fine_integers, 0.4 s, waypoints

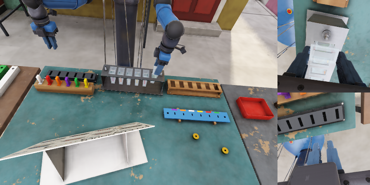R 370 -340 191, 0 0 -100, -3 -100 0, 16. L 428 210 148, 0 -15 -99, 100 -3 0, 55. Base. Camera 1032 87 692, -62 4 -78, -3 100 8
36956,-34021,19112,-31374,450,46,1617,42835,20984,14809,21733,21093,-1674,5534,0,0,0

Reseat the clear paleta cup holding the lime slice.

36937,-34050,19106,-31369,450,47,1617,42786,20170,12980,22523,21834,-96,5134,12,-4,-1
